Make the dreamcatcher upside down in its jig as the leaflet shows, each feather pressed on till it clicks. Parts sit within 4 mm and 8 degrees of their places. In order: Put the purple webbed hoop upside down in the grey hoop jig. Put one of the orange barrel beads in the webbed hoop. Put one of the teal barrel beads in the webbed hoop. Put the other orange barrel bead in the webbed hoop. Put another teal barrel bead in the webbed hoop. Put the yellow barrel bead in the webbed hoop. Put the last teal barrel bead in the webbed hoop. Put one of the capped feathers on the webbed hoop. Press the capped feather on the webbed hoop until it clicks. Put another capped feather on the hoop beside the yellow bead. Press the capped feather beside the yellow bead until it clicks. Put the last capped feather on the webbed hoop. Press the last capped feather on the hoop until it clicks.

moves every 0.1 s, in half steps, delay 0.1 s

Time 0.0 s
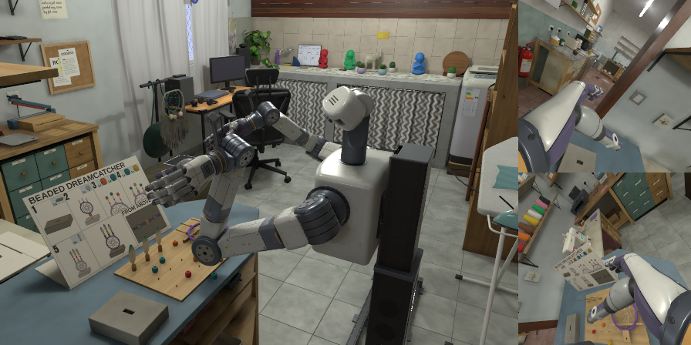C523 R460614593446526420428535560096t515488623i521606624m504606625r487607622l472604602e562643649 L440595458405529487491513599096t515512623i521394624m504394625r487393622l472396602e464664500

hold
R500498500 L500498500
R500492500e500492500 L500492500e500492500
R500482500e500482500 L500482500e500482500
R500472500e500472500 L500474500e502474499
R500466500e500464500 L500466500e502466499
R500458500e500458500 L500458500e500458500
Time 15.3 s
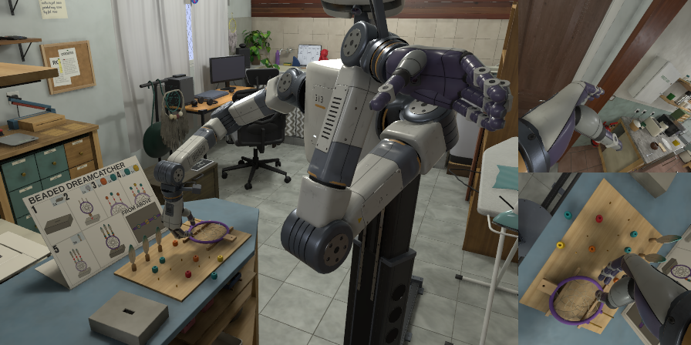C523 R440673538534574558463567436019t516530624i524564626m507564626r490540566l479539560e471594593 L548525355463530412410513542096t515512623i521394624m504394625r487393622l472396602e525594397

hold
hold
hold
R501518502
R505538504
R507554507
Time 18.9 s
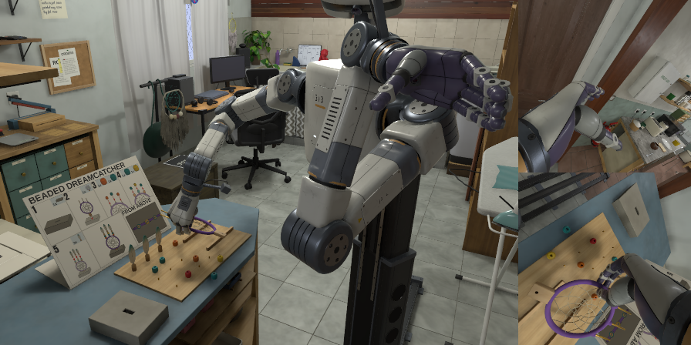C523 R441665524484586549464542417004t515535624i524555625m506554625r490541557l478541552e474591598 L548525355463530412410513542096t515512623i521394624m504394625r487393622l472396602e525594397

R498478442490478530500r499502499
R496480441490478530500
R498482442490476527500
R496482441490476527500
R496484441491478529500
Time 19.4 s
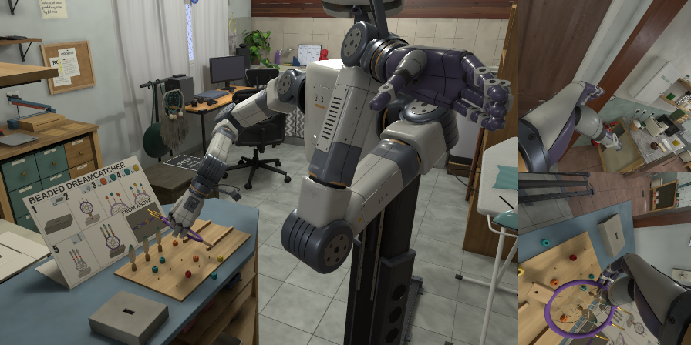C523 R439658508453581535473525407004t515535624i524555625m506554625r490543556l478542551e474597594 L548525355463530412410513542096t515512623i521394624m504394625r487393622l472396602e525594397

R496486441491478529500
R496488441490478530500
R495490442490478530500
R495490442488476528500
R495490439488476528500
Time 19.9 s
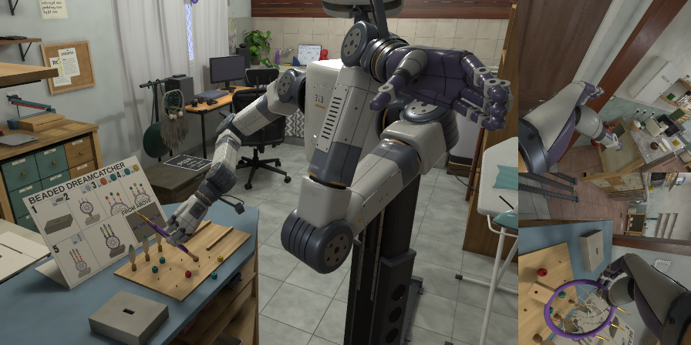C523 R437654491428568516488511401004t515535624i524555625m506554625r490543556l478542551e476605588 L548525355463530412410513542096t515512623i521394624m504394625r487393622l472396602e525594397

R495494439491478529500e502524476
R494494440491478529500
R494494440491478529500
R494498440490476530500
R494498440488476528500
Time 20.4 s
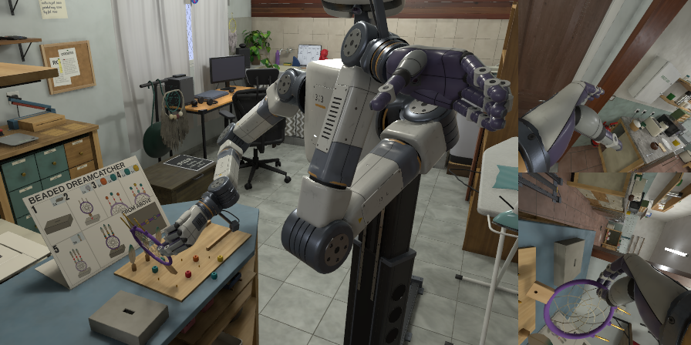C523 R435651474412547494507502400004t515535624i524555625m506554625r490543556l478542551e477612582 L548525355463530412410513542096t515512623i521394624m504394625r487393622l472396602e525594397

R491500440488478528500
R491502440490478530500
R491504440491478529500
R492508441490478527500
R493512446492480526500e524536458
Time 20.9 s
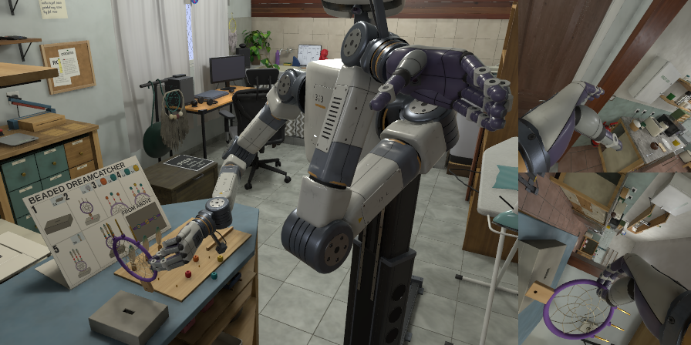C523 R432650457406521472528497404004t515535624i524555625m506554625r490543556l478542551e482621573 L548525355463530412410513542096t515512623i521394624m504394625r487393622l472396602e525594397

R493518460494484522500e511524465
R494516472495486516500e504514475
R497516485497490510500e499506486
R501508494499494506500
R500502500500498503500
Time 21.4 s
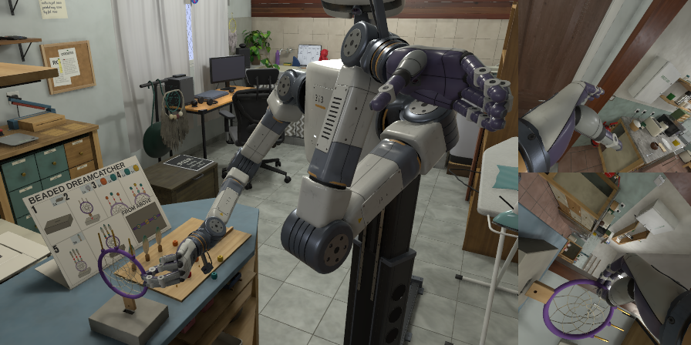C523 R431654447409504458542497409004t515535624i524555625m506554625r490543556l478542551e485627565 L548525355463530412410513542096t515512623i521394624m504394625r487393622l472396602e525594397

hold
R500500500t501519494
hold
hold
R499506496500506503500
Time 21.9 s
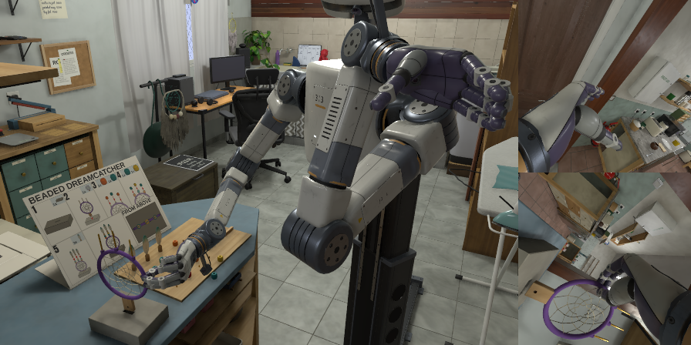C523 R431654447409503458542498409004t515535624i524555625m506554625r490543556l478542551e485627565 L548525355463530412410513542096t515512623i521394624m504394625r487393622l472396602e525594397

R496516491497512507500
R497520492499510506500
R499516496
R500512500
R500508500
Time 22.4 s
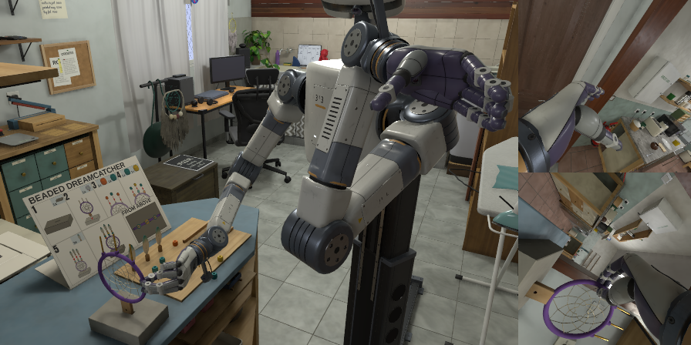C523 R430657446407499463537498407004t514535625i524555625m506555625r490543556l478542551e487629561 L548525355463530412410513542096t515512623i521394624m504394625r487393622l472396602e525594397

R498506501
hold
hold
R494496502t502518493m500490495
R495492504499502498500
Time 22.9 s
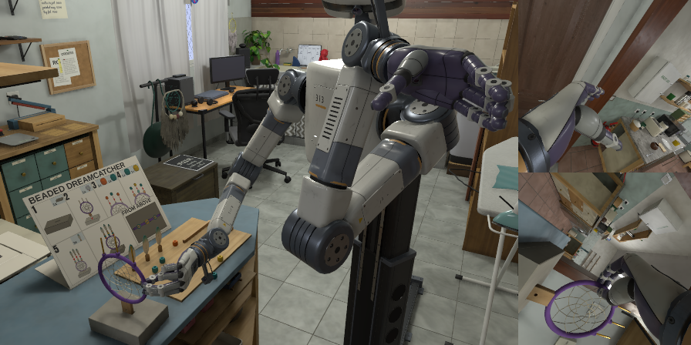C523 R431658445407499463537498407004t514536624i524555625m506555625r490543556l478542551e487629561 L549525355463530412410513542096t515512623i521394624m504394625r487393622l472396602e525594397

R495494504496502498500
R498502501494502499500
R497508500
R498512501499500498500
R497512502
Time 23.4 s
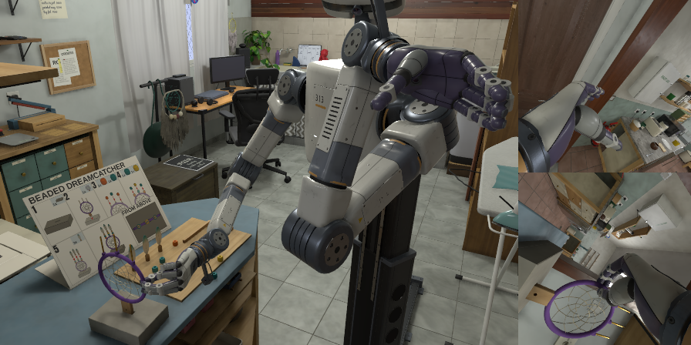C523 R430658446407499464536495407004t514536624i524555625m507555625r490543556l478542551e486629561 L549525355463529412410512542096t515512623i521394624m504394625r487393622l472396602e525594397

R494510502
R494508502
Rt505517494
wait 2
R494498502499502498500
R492494503499504498500
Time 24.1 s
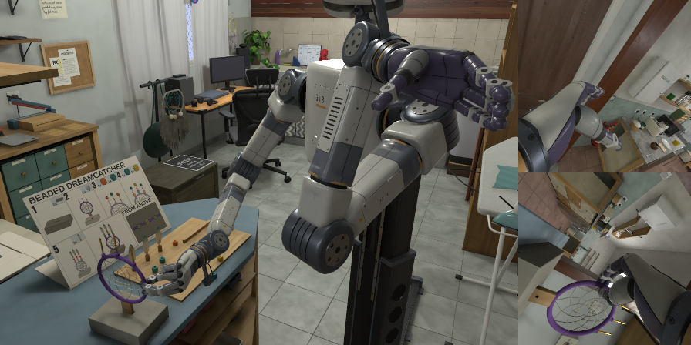C523 R431659446407499464536495407003t512537624i524555625m507556626r490543556l478542551e486629560 L549525355463529412410512542096t515512623i521394624m504394625r487393622l472396602e525594397

R494496502496506498500t506517494m499488494
R496502501490506497500
R498510501
R498514501
R496514501
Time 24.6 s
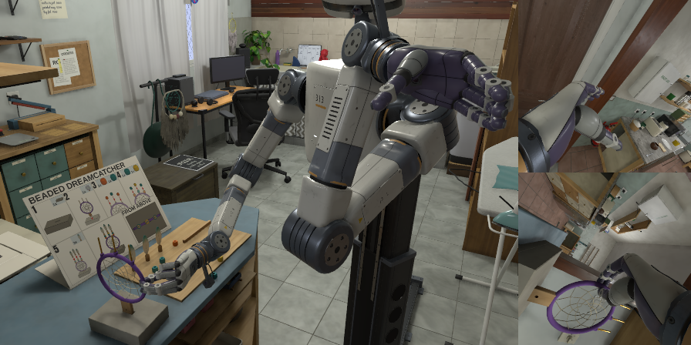C523 R430658446405499467532490406003t513537624i524554625m507556625r490543556l478542551e487630559 L549525355463529412410512542096t515512623i521394624m504394625r487393622l472396602e525594397

R494512502t508517494
R492512503
Rm498487493
hold
Rt509514495i498490496m498486492
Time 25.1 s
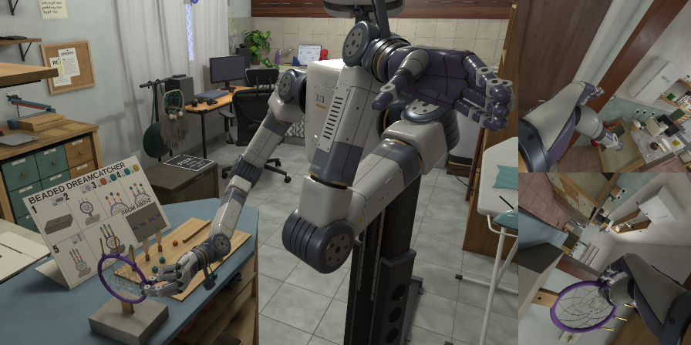C523 R430659446405499468532490406002t512538623i524555625m507557626r489543556l478542551e487630559 L549525355463529412410512542096t515512623i521394624m504394625r487393622l472396602e525594397

R494504502
R494498502499502498500
R494492502
R496496501495504496500
R497500500492506496500
R499508498
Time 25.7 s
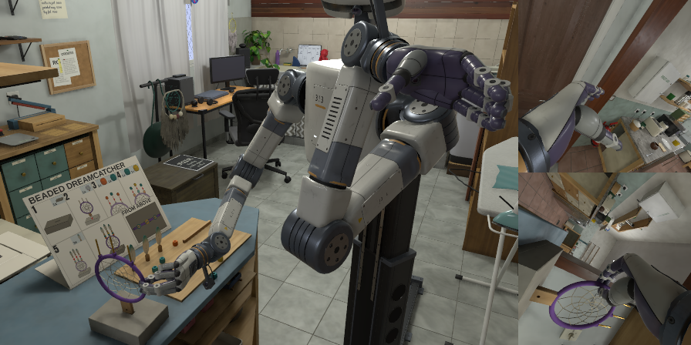C523 R429658446405499470530488405002t513538623i524554625m507556626r490543556l478542551e488631559 L548525355463530412410513542096t515512623i521394624m504394625r487393622l472396602e525594397

R499512498497502500500t509515495i498492497m498485492
R497512500
R497512502
R495512504t511515495m497485491
hold
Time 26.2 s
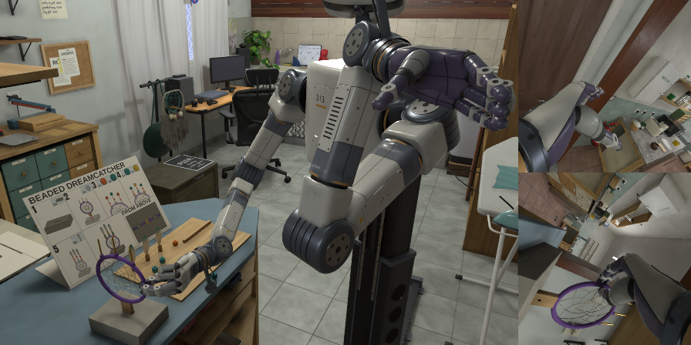C523 R430659446404499472528485405002t513538623i524554625m509556626r490543556l478542551e489632557 L549525355463529412410512542096t515512623i521394624m504394625r487393622l472396602e525594397

hold
R497502502499500498500m495484491
R498494501497502500500
R498492501493506500500
R500492500490508500500
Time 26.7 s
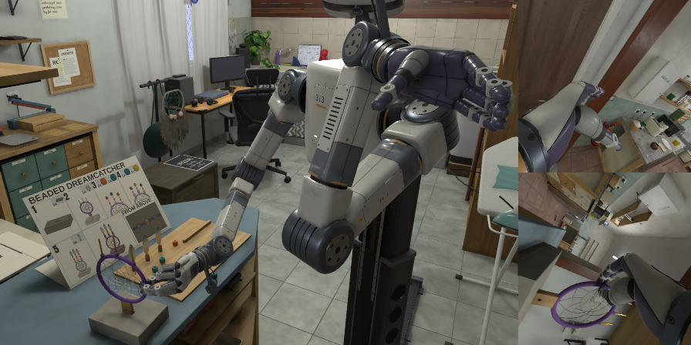C523 R430658446404499473527484405002t514538623i524554625m509556626r489543556l478542551e489632557 L549525355463529412410513542096t515512623i521394624m504394625r487393622l472396602e525594397

R502494499491508501500
R502494499496504501500
hold
hold
Rt500514495i498492497m498495497
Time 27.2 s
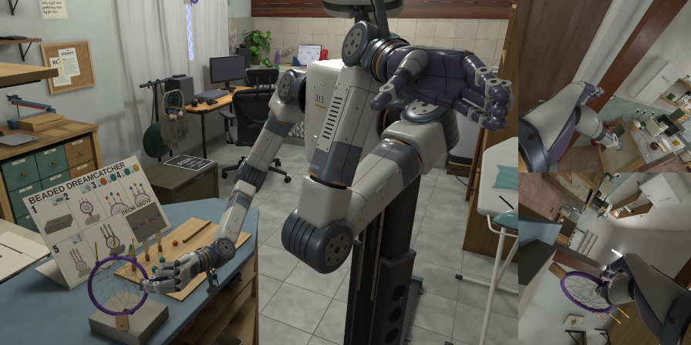C523 R430657446403497478522479405000t522539623i524552625m507548622r490543556l478542551e491633556 L549525355463530412410513542096t515512623i521394624m504394625r487393622l472396602e525594397

R500500500t497514495m499497498
Rt496514495m499498499
hold
Rt496513495m500498499
hold
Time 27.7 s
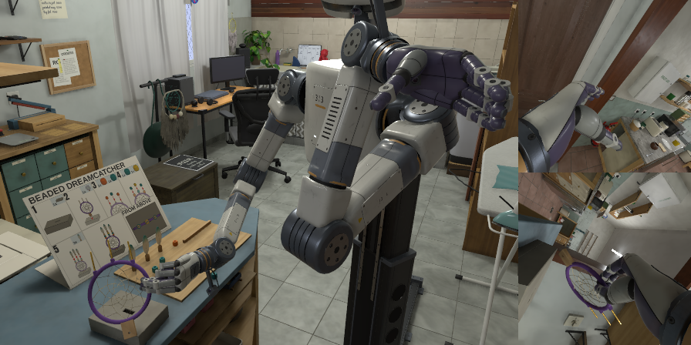C523 R430657446403497478522479405000t522540623i523552625m505548622r490543556l478542551e491633556 L548525355463530412410513542096t515512623i521394624m504394625r487393622l472396602e525594397

Rt495513495
hold
R502498499500502500500t494513495
R500488497504510502500
R498478497508520504500
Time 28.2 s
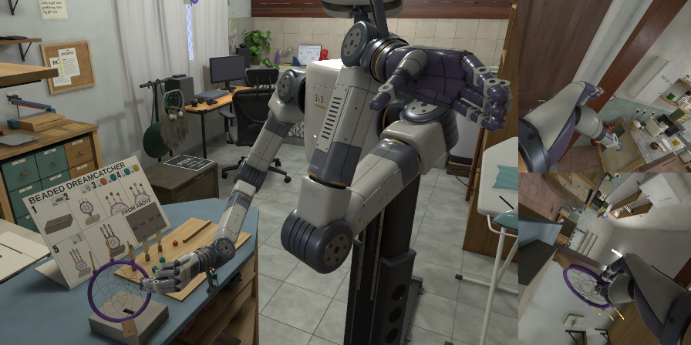C523 R430657446402497478522479405000t520540623i523552625m506549623r489543556l478542551e491633555 L548525355463530412410513542096t515512623i521394624m504394625r487393622l472396602e525594397

R498478497512526506500t494513495i499493497
R499482496516530508500
R496490495517530507500
R496496495517532507500t494513495i498494498
R496498495516532508500
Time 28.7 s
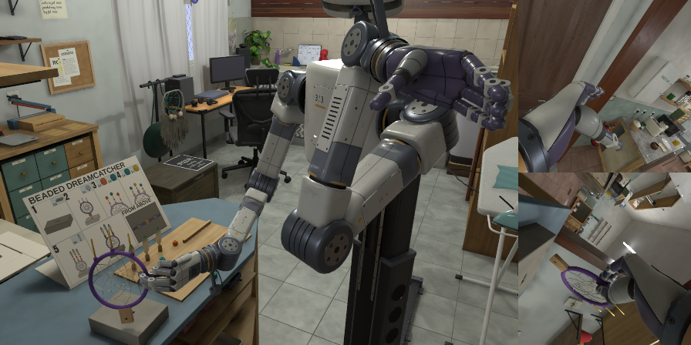C523 R429652446400493500500491400000t519540623i524552625m506550623r490543556l478542551e502639547 L548525355463530412410513542096t515512623i521394624m504394625r487393622l472396602e525594397

R496500495515532507500
R495502496515530507500
R495504496515528507500
R498504497514524505500
R498502497510518503500t495513495i499493497
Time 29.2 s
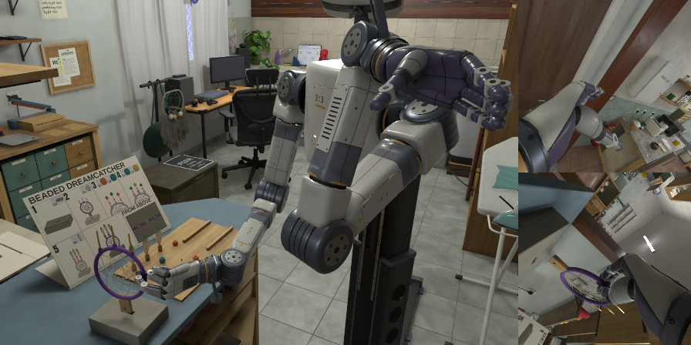C523 R428652446405485527473504404000t516540623i523552625m506551623r490543556l478542551e509640532 L548525355463530412410513542096t515512623i521394624m504394625r487393622l472396602e525594397

R499500498504510502500
R500500500501504502500
Rt497513495i498495498
hold
hold
